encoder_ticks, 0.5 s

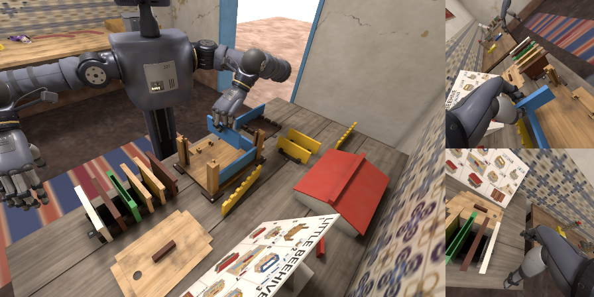R joints 1 87 18 120 79 -76 30, 456 -406 223, 0 0 -100, 100 0 0, 96, tips 15 -12 123, 21 106 124, 4 106 125, -13 107 122, -28 104 102. L joints 82 47 -62 113 99 -76 -9, 455 97 229, 0 1 -100, -26 97 1, 5, tips 15 -35 124, 23 -56 126, 6 -56 125, -10 -43 56, -22 -42 51. Torso joints 630. Base. Camera 932 -188 635, -63 38 -67, 49 87 4
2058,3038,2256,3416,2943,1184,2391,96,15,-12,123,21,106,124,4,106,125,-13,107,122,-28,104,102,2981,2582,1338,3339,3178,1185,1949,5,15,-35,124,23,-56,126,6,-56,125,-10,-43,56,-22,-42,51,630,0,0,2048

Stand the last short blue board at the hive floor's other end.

2057,3036,2255,3418,2939,1185,2393,96,15,-12,123,21,106,124,4,106,125,-13,107,122,-28,104,102,3018,2421,1280,3313,3089,1216,2085,0,15,-47,120,22,-50,123,6,-51,123,-11,-42,56,-21,-41,52,633,0,0,2048
